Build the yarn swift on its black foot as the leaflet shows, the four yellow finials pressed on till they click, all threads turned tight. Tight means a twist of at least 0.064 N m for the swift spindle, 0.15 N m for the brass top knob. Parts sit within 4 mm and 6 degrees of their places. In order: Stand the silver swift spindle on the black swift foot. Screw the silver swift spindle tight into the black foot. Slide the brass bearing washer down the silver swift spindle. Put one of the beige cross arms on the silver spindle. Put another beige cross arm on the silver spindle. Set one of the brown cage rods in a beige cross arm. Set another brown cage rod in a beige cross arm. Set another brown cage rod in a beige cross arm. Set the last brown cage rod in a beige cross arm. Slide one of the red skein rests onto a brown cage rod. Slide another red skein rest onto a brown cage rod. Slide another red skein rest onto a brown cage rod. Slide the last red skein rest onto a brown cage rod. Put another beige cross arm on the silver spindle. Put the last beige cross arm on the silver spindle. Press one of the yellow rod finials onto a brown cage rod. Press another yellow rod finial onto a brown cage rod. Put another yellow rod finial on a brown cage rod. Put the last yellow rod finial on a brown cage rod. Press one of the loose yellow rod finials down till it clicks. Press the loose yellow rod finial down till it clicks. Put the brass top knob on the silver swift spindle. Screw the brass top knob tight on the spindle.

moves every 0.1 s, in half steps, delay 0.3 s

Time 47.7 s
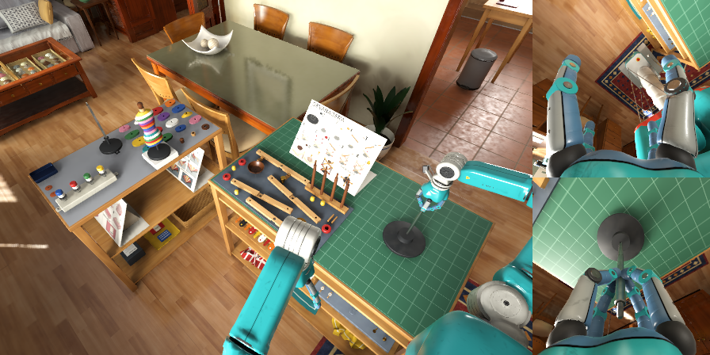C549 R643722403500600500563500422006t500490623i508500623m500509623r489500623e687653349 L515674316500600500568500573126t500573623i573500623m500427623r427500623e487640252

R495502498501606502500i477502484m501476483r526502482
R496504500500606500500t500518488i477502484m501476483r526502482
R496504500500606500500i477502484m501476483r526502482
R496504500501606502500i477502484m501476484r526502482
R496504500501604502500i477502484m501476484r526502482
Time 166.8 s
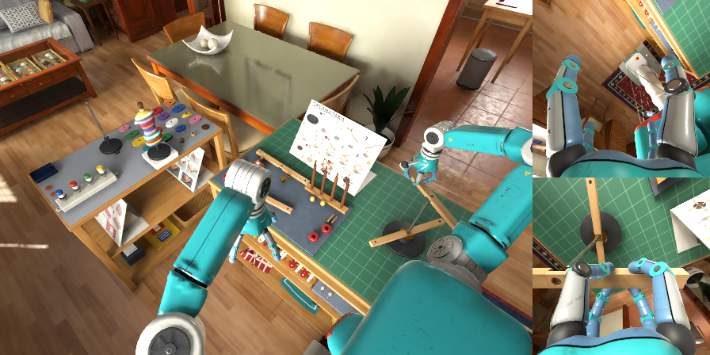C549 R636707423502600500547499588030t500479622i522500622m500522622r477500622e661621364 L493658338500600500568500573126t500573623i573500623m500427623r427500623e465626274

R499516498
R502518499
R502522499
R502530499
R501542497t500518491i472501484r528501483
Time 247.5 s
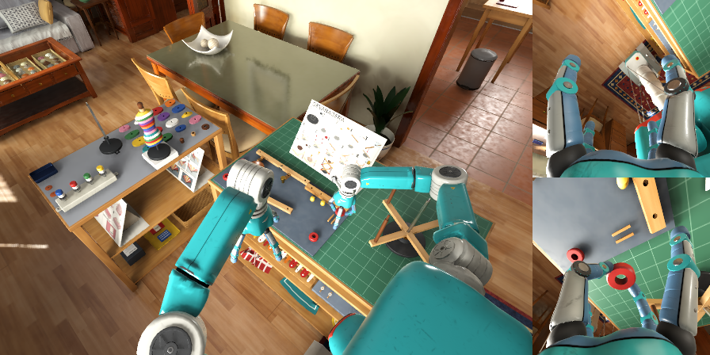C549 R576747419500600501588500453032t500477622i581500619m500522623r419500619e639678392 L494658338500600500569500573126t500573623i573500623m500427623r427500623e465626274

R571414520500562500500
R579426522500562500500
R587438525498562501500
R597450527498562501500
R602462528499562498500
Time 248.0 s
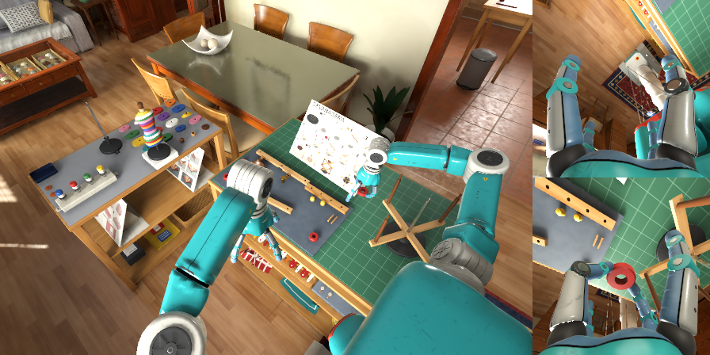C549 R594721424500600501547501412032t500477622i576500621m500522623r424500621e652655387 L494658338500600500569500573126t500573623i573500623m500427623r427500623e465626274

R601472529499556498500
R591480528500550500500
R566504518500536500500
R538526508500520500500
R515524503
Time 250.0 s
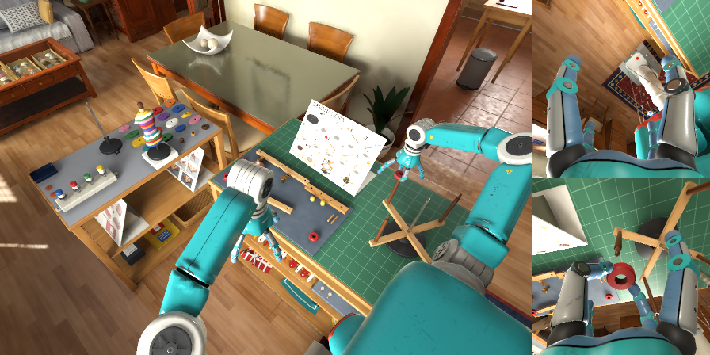C549 R627713434500600500479500402032t500477622i576500621m500522623r424500621e657631375 L494658338500600500569500573126t500573623i573500623m500427623r427500623e465626274

R507502505
R512504510
R515504512
R515504512
R515504512499500498500
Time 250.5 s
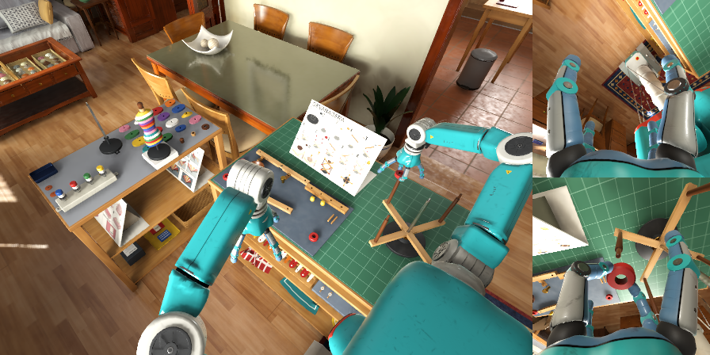C549 R627713435500600500479500402032t500477622i576500621m500522623r424500621e657632376 L494658338500600500569500573126t500573623i573500623m500427623r427500623e465626274

R513504511
R508508507
R504512503
R502514499
R501516497
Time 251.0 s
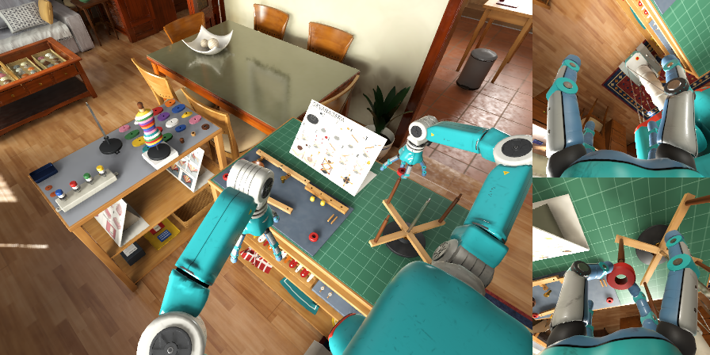C549 R631714439501600500479500402032t500477622i576500621m500522623r424500621e658635377 L494658338500600500569500573126t500573623i573500623m500427623r427500623e465626274

R501520497
R500524500
R502524499
R502522499
R502518499
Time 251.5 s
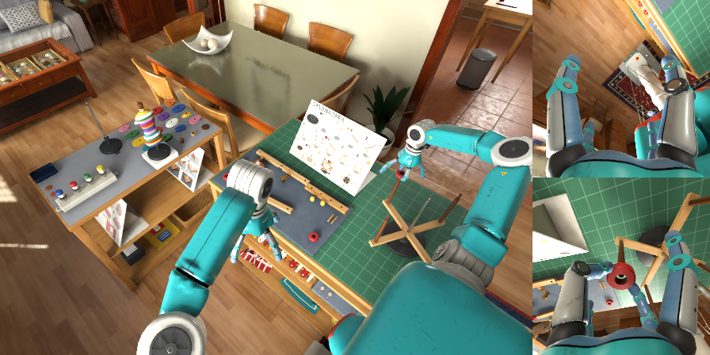C549 R631718439501600500479500402032t500477622i576500621m500522623r424500621e658637378 L494658338500600500569500573126t500573623i573500623m500427623r427500623e465626274

R500516500
R499524498501500502500
R501534497501500506500
R503528496503500523500
R505516497508500541500
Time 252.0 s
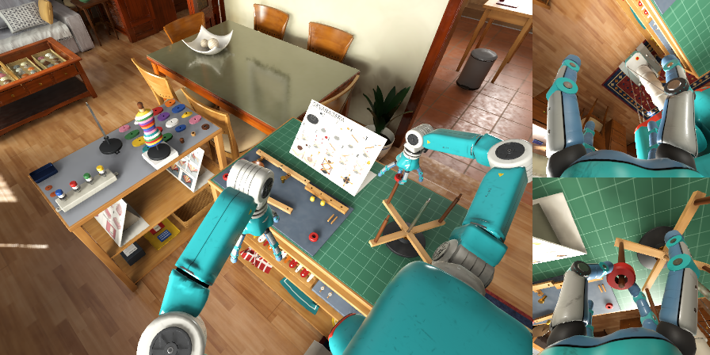C549 R631724439500600500478500402032t500477622i576500621m500522623r424500621e658641379 L494658338500600500569500573126t500573623i573500623m500427623r427500623e465626274

R509508495511500548500
R510508497514500549500
R508510498512500550500
R506512499510500551500
R506510499513500552500
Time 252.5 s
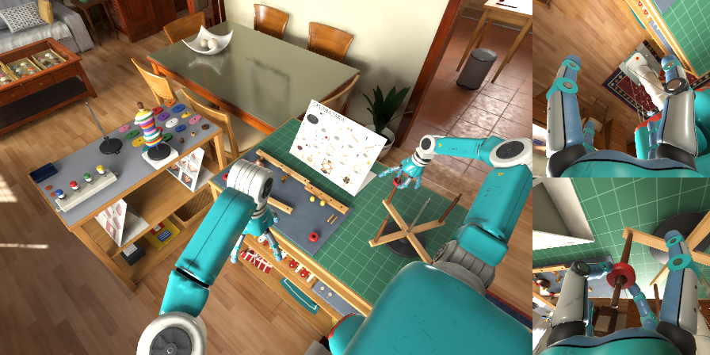C549 R631728438470595505479499402032t500477622i576500621m500522623r424500621e659637377 L494658338500600500569500573126t500573623i573500623m500427623r427500623e465626274

R505508497512500550500
R504506498509500545500
R501506502499500521500
R499504503486500494500
R495504503478498480500
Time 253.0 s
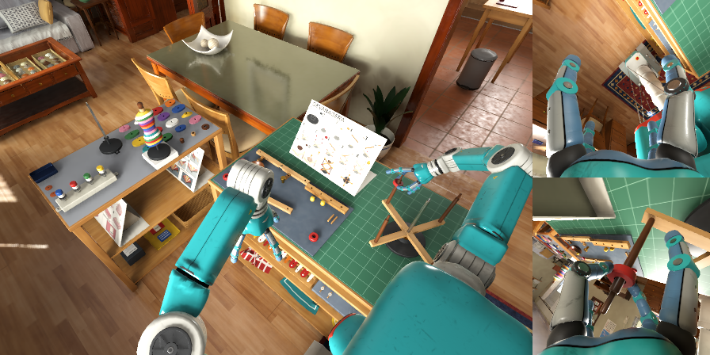C549 R632730438429568515479499402032t500477622i576500621m500522623r424500621e661645378 L494658338500600500569500573126t500573623i573500623m500427623r427500623e465626274

R496508502478498475500
R499518503480498483500
R501530502484500495500
R501548502
R502562499498500501500e491544514
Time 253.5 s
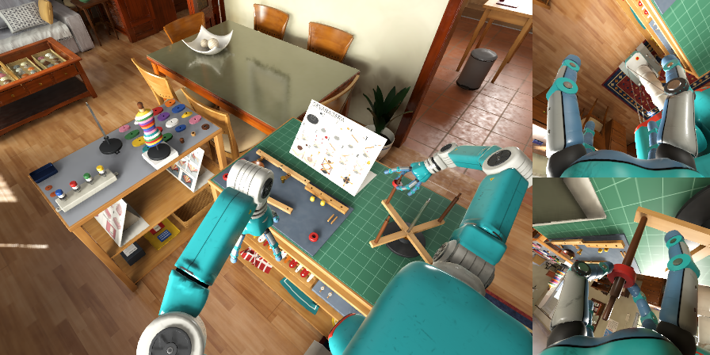C549 R632731439438578503479487403032t500477622i576500621m500522623r424500621e661647379 L494658338500600500569500573126t500573623i573500623m500427623r427500623e465626274

R499574498
R500578500
R502574499
R502562499
R502548499
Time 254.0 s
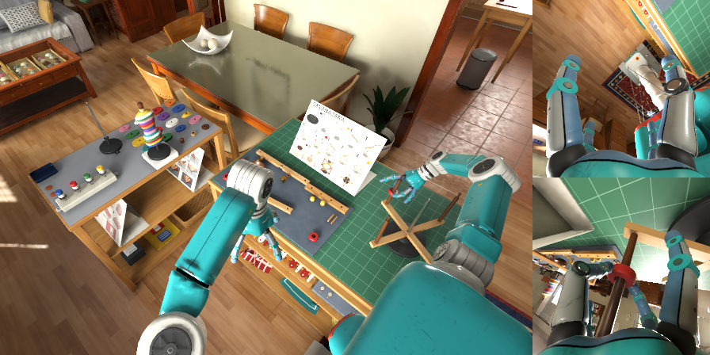C549 R632747439438578499479481404032t500477622i576500621m500522623r424500621e659659383 L494658338500600500569500573126t500573623i573500623m500427623r427500623e465626274

R502534499
R500518500
hold
hold
hold
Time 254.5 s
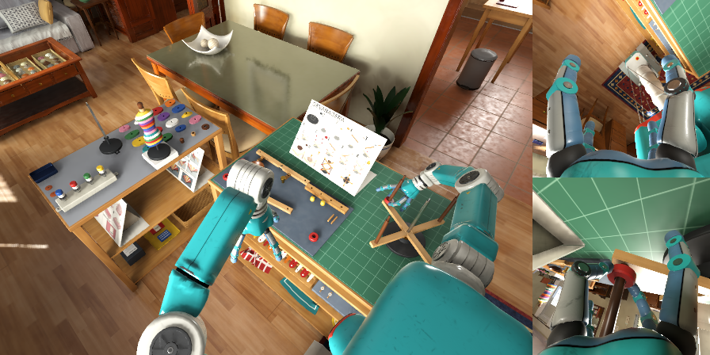C549 R632760439438578499479482404032t500477622i576500621m500522623r424500621e656673384 L494658338500600500569500573126t500573623i573500623m500427623r427500623e465626274

hold
Rt500505498m500492497
Rt500501499m500498499
Rt500499500m500501500
Rt500498500m500502500
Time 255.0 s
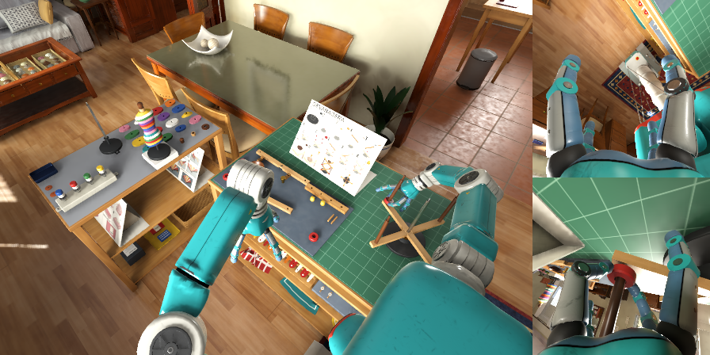C549 R632760439438578499479482404032t500477622i576500621m500522623r424500621e656674384 L494658338500600500569500573126t500573623i573500623m500427623r427500623e465626274

Rt500497500m500503500
Rt500496500i501500499m500505500r499500499
Rt500494500i510500495m500508500r490500495
Rt500495500i514500492r486500492
Ri512500493r488500493
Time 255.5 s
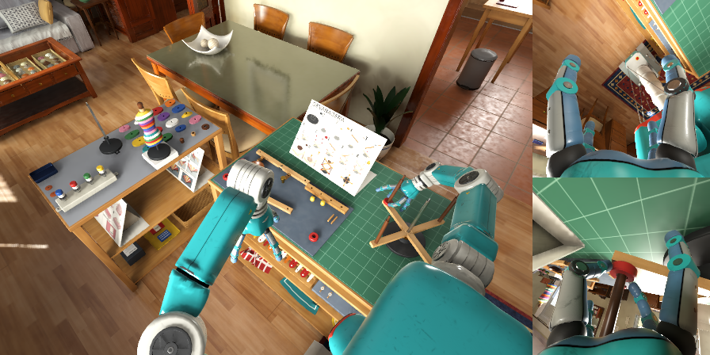C549 R632760439438578499479482404038t500474622i576500621m500525623r424500621e656674384 L494658338500600500569500573126t500573623i573500623m500427623r427500623e465626274

Rt500498500i510500493r490500493
R505500497i507500495r493500495
R521488493i506500495r494500495
R535476493i504500497
R538464503
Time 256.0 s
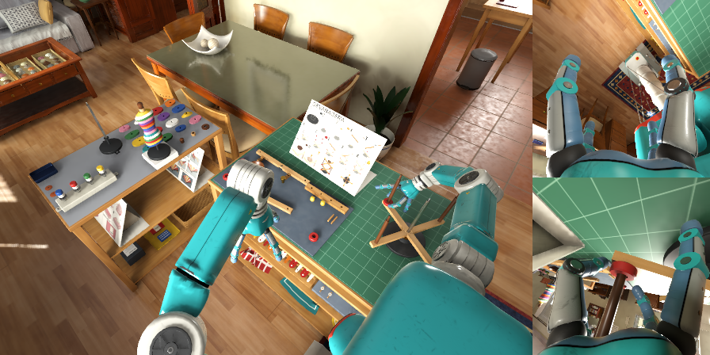C549 R632760439438578499479482404051t500468623i591500613m500532623r409500613e656674384 L494658338500600500569500573126t500573623i573500623m500427623r427500623e465626274

R532454518
R523436536
R515418546
R508398534
R505384513
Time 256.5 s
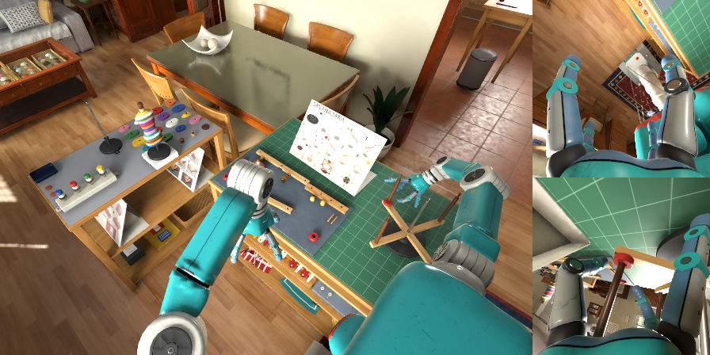C549 R640750441438578499479482404052t500468623i596500608m500532623r404500609e658670383 L494658338500600500569500573126t500573623i573500623m500427623r427500623e465626274

R500380496501500497500
R493382486500498491500
R478400471500498482500
R461418455500498473500
R437456447501500470500
